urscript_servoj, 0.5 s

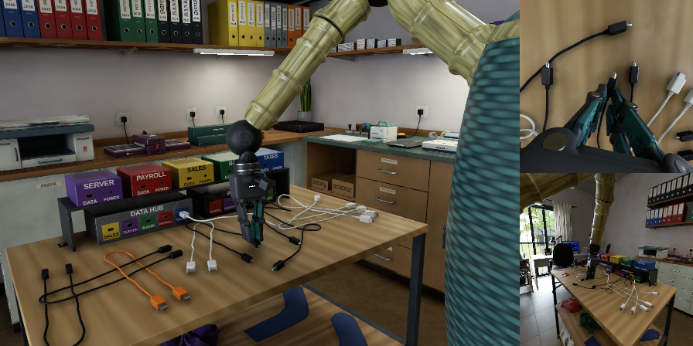R joints 135 23 23 114 -42 -42 -106, 648 -173 40, -12 8 -99, 58 82 0, 12. Torso joints 609. Base. Camera 132 565 398, 54 -81 -23, -84 -55 -2
servoj([2.3499, 0.4079, 0.3929, 1.9848, -0.7389, -0.7361, -1.8517])
rq_move(228)
set_torso([0.609])
set_base([0.000, 0.000, 0.0000])

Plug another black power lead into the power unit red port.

servoj([2.4167, 0.3329, 0.2489, 1.9426, -0.4999, -0.6058, -1.3366])
rq_move(255)
set_base([0.000, 0.000, -0.0002])
